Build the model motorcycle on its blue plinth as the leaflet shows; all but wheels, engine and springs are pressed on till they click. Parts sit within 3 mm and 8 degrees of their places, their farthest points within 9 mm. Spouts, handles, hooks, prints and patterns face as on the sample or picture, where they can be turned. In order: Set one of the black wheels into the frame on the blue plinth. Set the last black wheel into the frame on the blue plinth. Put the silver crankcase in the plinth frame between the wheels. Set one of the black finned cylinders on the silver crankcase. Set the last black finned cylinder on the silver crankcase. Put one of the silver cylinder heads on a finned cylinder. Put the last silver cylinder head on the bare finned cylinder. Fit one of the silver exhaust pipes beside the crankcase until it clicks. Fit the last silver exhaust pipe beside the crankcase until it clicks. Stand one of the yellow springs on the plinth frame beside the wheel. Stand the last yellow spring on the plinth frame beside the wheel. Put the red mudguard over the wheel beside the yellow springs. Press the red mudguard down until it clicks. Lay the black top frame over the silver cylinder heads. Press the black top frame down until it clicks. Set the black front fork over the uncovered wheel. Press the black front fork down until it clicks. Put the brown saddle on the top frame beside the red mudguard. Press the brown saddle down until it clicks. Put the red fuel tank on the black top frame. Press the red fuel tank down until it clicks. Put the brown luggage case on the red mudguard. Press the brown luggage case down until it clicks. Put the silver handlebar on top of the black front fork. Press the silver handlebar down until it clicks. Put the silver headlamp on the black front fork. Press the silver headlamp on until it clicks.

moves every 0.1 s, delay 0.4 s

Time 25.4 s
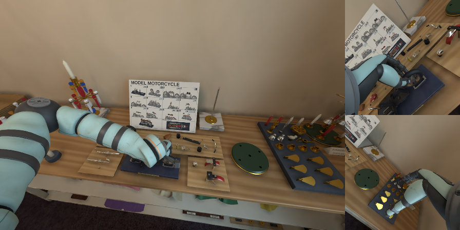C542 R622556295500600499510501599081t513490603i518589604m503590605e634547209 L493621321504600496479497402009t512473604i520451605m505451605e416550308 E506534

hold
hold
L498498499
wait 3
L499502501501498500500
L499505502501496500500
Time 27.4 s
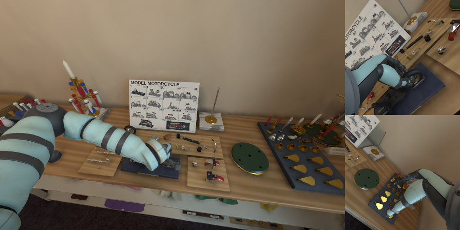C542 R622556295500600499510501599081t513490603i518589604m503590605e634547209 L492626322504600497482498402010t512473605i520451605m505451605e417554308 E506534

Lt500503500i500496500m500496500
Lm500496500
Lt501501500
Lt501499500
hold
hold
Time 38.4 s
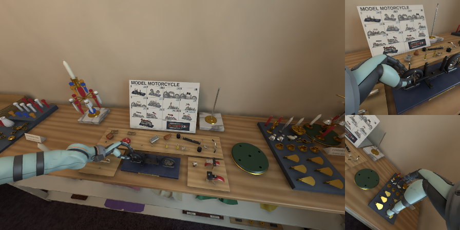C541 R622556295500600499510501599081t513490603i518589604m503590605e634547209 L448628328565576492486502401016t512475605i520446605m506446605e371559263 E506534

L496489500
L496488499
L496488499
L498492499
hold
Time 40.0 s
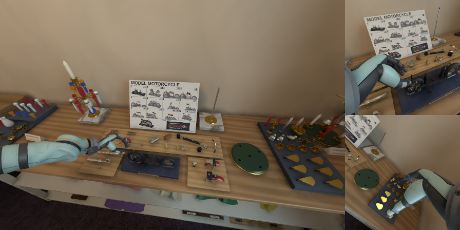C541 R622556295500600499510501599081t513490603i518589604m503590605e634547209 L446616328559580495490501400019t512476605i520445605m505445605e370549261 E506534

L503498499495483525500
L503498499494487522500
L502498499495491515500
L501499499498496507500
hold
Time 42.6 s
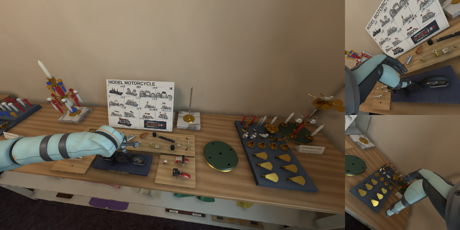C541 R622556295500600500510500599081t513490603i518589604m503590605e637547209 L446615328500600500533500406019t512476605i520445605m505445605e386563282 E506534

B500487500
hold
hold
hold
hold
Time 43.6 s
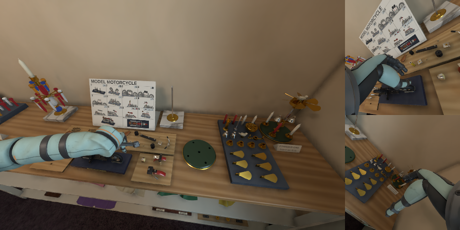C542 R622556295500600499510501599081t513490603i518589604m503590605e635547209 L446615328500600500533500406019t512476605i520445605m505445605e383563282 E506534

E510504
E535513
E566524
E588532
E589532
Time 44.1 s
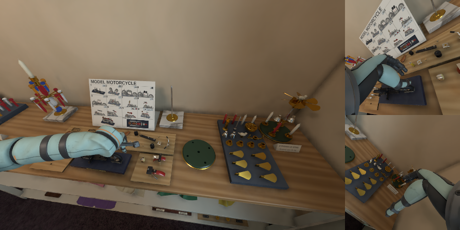C541 R622556295500600499510501599081t513490603i518589604m503590605e634547209 L446615328500600500533500406019t512476605i520445605m505445605e383563282 E506534

E568525
hold
hold
hold
hold
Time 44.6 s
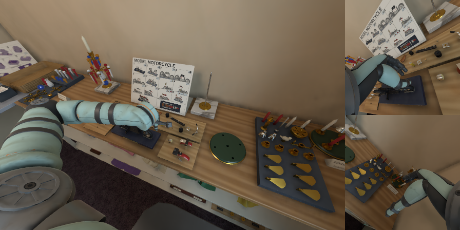C547 R636554260500600500537501593081t513490603i518589604m503590605e624545174 L476613341500600500506500400019t512476605i520445605m505445605e402561314 E522540

hold
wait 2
L495504513500497500500t500506500i500495500m500495500
L490509527500495500500t500511500i500489500m500489500
L487512536500493500500t500511500
L485514542500492500500
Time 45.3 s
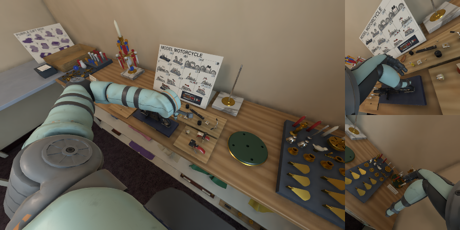C550 R639553236500600500554501584081t513490603i518589604m503590605e612544153 L497612344500600500487500401019t512476605i520445605m505445605e420560331 E533544

L484515544501492499500
L484515544501491499500
L484515544501491500500
L485515544501491500500
L485515544501491500500
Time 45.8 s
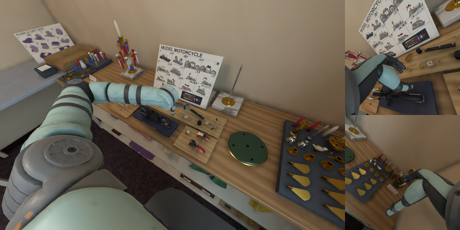C550 R639553236500600500554501584081t513490603i518589604m503590605e612544153 L492618359499600499497499400040t512487605i520435605m505434605e417561330 E533544

L485515543501492500500
L488512536501493500500
L491508527501495499500
L495504514501497499500
L498500504
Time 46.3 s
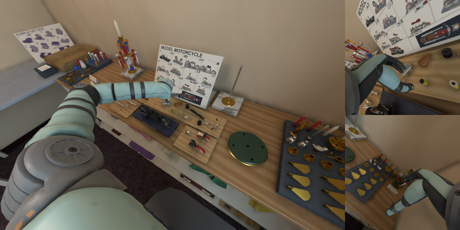C550 R639553236500600500554501584081t513490603i518589604m503590605e612544153 L484626381500600499513499401042t512488605i520434605m505434605e420566330 E533544

hold
hold
hold
hold
L499508498
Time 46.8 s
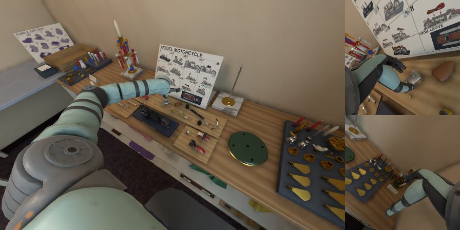C550 R639553236500600500554501584081t513490603i518589604m503590605e612544153 L479632396500600500522500402042t512488605i520434605m505434605e425569331 E533544

L498516497
L498516497
L499512499
L500506499
hold
hold
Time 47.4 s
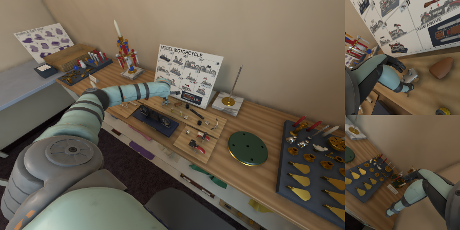C550 R639553236500600500554501584081t513490603i518589604m503590605e612544153 L479636396500600500522500402042t512488605i520434605m505434605e425571331 E533544

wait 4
L499498499
hold
hold
Lt500496500i500502500m500503500
Lt500494500i500505500m500505500
Lt500494500m500505500
Lt500495500i500504500m500505500
Lt500495500i500504500m500505500
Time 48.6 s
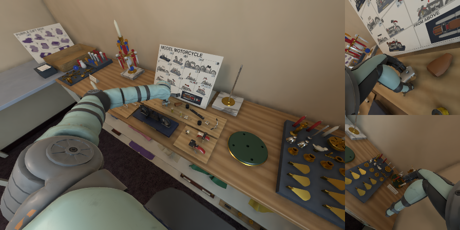C550 R639553236500600500554501584081t513490603i518589604m503590605e612544153 L479639395500600500522500402042t512488605i520434605m505434605e426573330 E533544

Lt500495500i500504500m500505500
Lt500495500i500504500m500505500
Lt500500499i500504500m501500500
Lt500495499i500501500m500502499
Lt501490497i500502499m500504498
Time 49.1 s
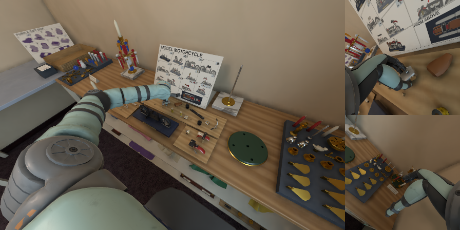C550 R639553236500600500554501584081t513490603i518589604m503590605e612544153 L479639395500600500522500402027t513480605i520441605m505441605e426573330 E533544

Lt501485497i500504499m500506498
Lt501487497
Li499505499m499507498
hold
hold
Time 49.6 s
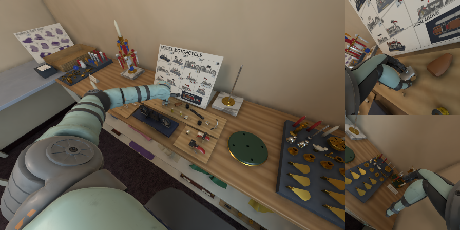C550 R639553236500600500554501584081t513490603i518589604m503590605e612544153 L479639395500600500522500402024t513479604i520442605m505443605e426573330 E533544

L499485499e498490503
L498472497500501500500
L495467490500506500500
L491468482500513500500
L484471471500522500500
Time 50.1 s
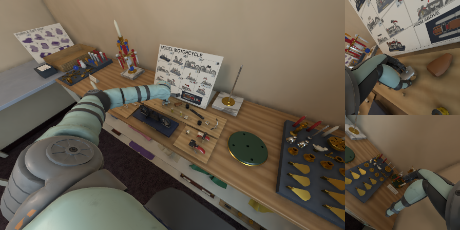C550 R639553236500600500554501584081t513490603i518589604m503590605e612544153 L479639395500600500522500402023t513478604i520442605m505443605e426573330 E533544

L480474461500530500500
L478475455499533500500
L478477455499533500500
L481484459499531500500
L484493465499527499500
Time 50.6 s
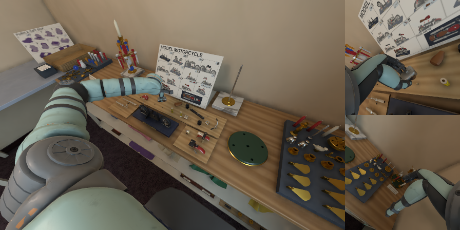C550 R639553236499600500554501584081t513490603i518589604m503590605e612544153 L474622385500600501497501400023t513478604i519442605m505443605e413560327 E533544

L490510479499516499500
L496525491
L498530497
L499526499
L499514499
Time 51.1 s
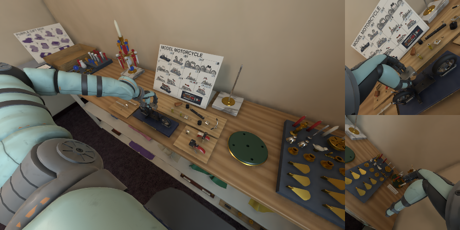C550 R639553236500600500554501584081t513490603i518589604m503590605e612544153 L465614366500600501447501415023t513478604i519442605m505443605e395537313 E533544

hold
hold
hold
L499500498500501500500
L499501497500502500500
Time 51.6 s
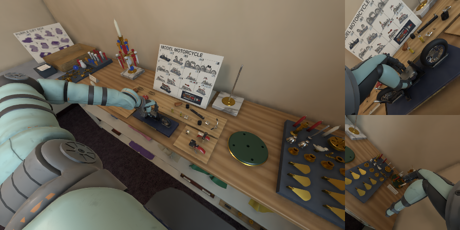C550 R639552236500600500554501584081t513490603i518589604m503590605e612544153 L464628363501600500443500418023t513478604i519442605m505443605e395544314 E533544

L499500498
hold
hold
L499501499501500500500
L499503499501501500500
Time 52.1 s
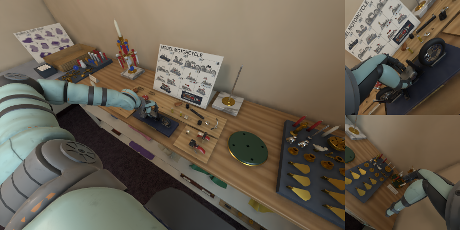C550 R639553236500600500554501584081t513490603i518589604m503590605e612544153 L464628362500600500442500419023t513478604i519442605m505443605e395544314 E533544

L500504499
L500503500
L499501499
Lt499489497i500506498
L499499499
hold
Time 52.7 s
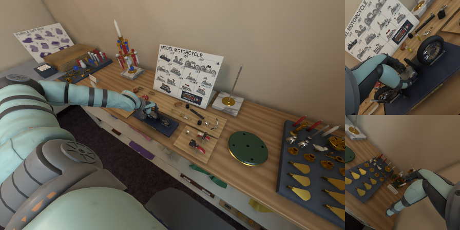C550 R639553236500600500554501584081t513490603i518589604m503590605e612544153 L464630362500600501441501419023t513478604i519442605m505443605e395546314 E533544

Lt500491498i500504499m500505498
Lt500497500i500501500m500502500
Lt500501500i500499500m500499500
Lt500501500i500499500m500499500
Lt500502500i500498500m500498500
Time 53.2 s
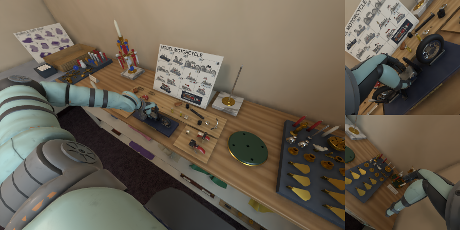C550 R639553236500600500554501584081t513490603i518589604m503590605e612544153 L464631363500600501441501419023t512479604i520442605m505443606e395546314 E533544

Lt500502500i500498500m500498500
Lt500503500i500497500m500498500
Li500498500m500498500
Li500499500
Lt501501500m500499499
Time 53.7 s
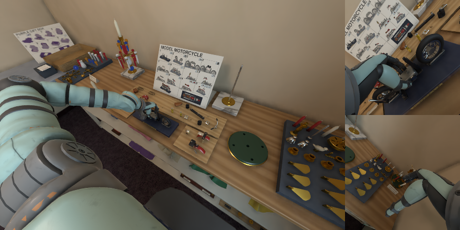C550 R639553236500600500554501584081t513490603i518589604m503590605e612544153 L464631362500600501441501419027t512480605i520441605m505441606e395546314 E533544

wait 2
L500497499
L500491499
L500485500
L500482500
L499483499
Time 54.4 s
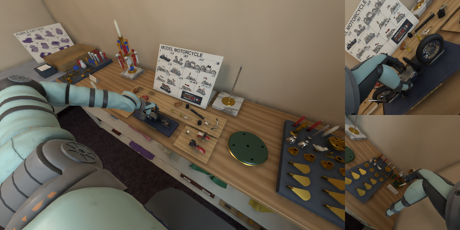C550 R639553236500600500554501584081t513490603i518589604m503590605e612544153 L464630362500600501441501419033t513483605i520438605m505438605e395546314 E533544

L499490499
hold
hold
L512499505500505500500
L526501511500511500500
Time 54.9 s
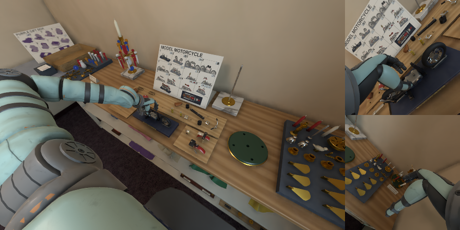C550 R639553236500600500554501584081t513490603i518589604m503590605e612544153 L464623363500600501441501419033t513483605i520438605m505438605e395541313 E533544

L535503516500514500500
L540505518500516500500e526524524
L543505519500518500500
L543504519501518500500
L543504519501518500500
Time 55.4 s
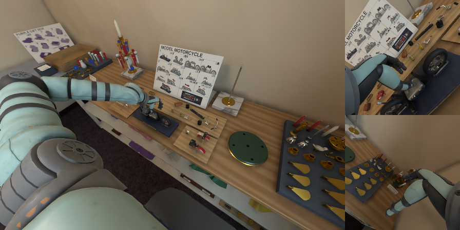C550 R639553236500600500554501584081t513490603i518589604m503590605e612544154 L471624366500600500433500426033t513483605i520438605m505438605e397545316 E533544

L542505519501518500500
L542505519501518500500
L541505519501517500500
L535504516501514500500
L526502511500511500500
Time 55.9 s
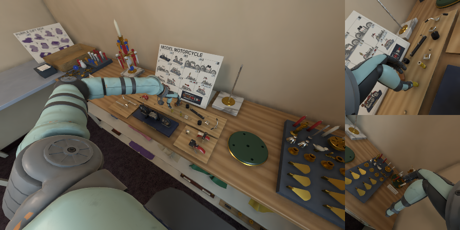C550 R639552236500600500554501584081t513490603i518589604m503590605e612544153 L495627377500600500412500453033t513483605i520438605m505438605e414558329 E533544

L513500505500506500500
hold
L498499499501500499500
L498499499
hold
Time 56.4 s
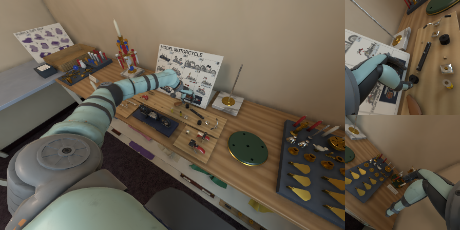C550 R639553236500600500554501584081t513490603i518589604m503590605e612544153 L514630385500600499402499478033t513483605i520438605m505438605e438569335 E533544

L499499499500502500500
L499501499500512500500
L498503498500523500500
L497504498500529500500
L497504498501529500500
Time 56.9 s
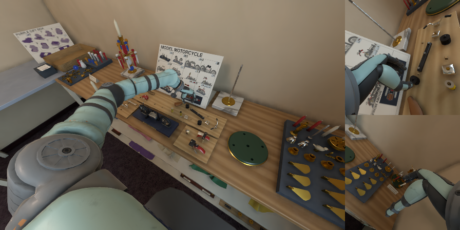C550 R639552236500600500554501584081t513490603i518589604m503590605e612544153 L514630386500600500402500478033t513483605i520438605m505438605e439569335 E533544

L498506498501525500500
L498509498500520500500
L498510498500511500500
L499509499
L498505499
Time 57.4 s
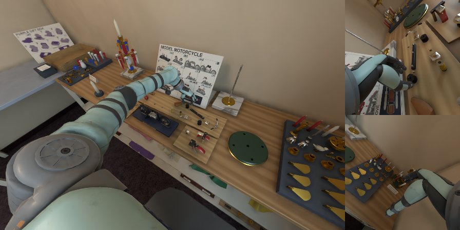C550 R639552236500600500554501584081t513490603i518589604m503590605e612544153 L513633385501600500403500524033t513483605i520438605m505438605e450573335 E533544

hold
hold
hold
hold
hold
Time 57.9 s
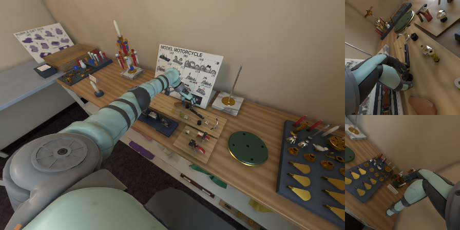C550 R639553236500600500554501584081t513490603i518589604m503590605e612544153 L513638385501600500407501537033t513483605i520438605m505438605e462574334 E533544

L499498498
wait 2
Lt500497500i500502500m500502500
Lt500495500i500504500m500504500
Lt500495500i500504500m500504500
Lt500495500i500504500m500504500
Lt500496500i500504500m500504500
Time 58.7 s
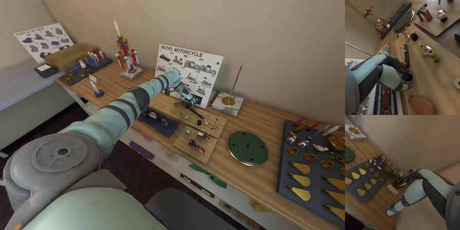C550 R639552236500600500554501584081t513490603i518589604m503590605e612544153 L513638385500600500407500537033t513483605i520438605m505438605e462574334 E533544

Lt500496500i500504500m500504500
Lt500496500i500504500m501504500
Lt500501500i500499500m501502500
Lt500496499i499501500
Lt500493498i499502499m500501499
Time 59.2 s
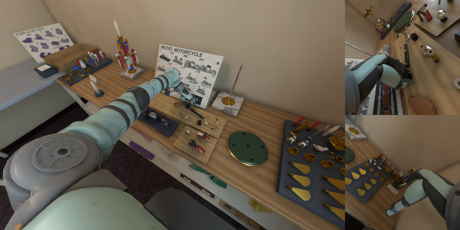C550 R639553236500600500554501584081t513490603i518589604m503590605e612544153 L513638385500600500407500537020t513477605i520444605m505444605e462574334 E533544

Lt500494498
Lt500496499m499501499
Li500503500
hold
Lm500501500
L498496498
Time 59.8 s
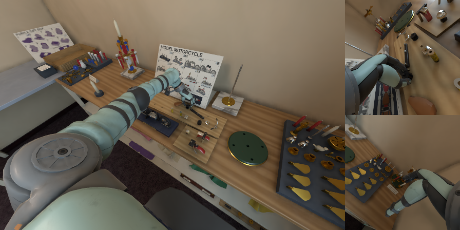C550 R639553236500600500554501584081t513490603i518589604m503590605e612544153 L513638385500600500407500537017t513474604i520444605m506446605e462574334 E533544

L497487498
L493477497
L480474492500495500500
L465477487500491500500t501496499e434490499
L457480483500489499500i499504499m500502500
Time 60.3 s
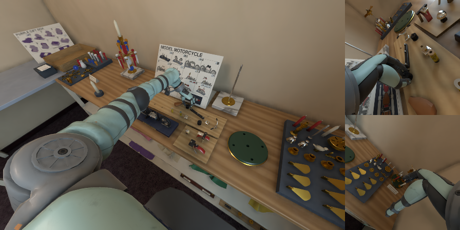C550 R639553236500600500554501584081t513490603i518589604m503590605e612544153 L513638385500600500407500537017t513475604i520445606m505446605e461574334 E533544

L455481481499489499500
L455481482499489499500t501495499
L455482483499488500500
L455482483499489500500
L454482483499489499500
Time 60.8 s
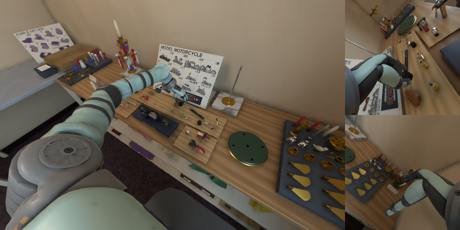C550 R639553236499600500554501584081t513490603i518589604m503590605e612544153 L500626380500600501403500526017t513474604i520445606m505446605e432569333 E533544

L454482483499488499500
L456484483499489500500
L466497487499492500500
L478512492500495500500
L489521497500497500500e498504498
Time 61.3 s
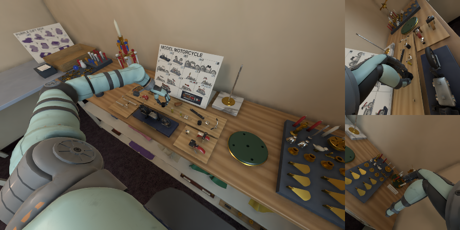C550 R639553236499600500554501584081t513490603i518589604m503590605e612544153 L476617370501600501400500505016t513474604i520445606m505447605e404556322 E533544

L497522499e503511504
L500513500
hold
L499498498
hold
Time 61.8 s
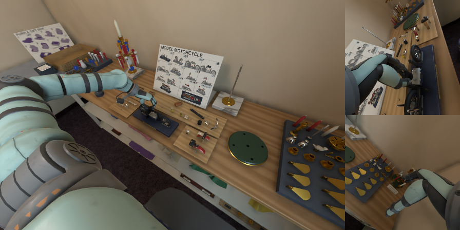C550 R639553236500600500554501584081t513490603i518589604m503590605e612544154 L461619365501600500400501491016t513474604i520445606m505447605e395546314 E533544

L499499499500501500500
L500502500500503500500
L500504500500505500500
L499504500
L499504499
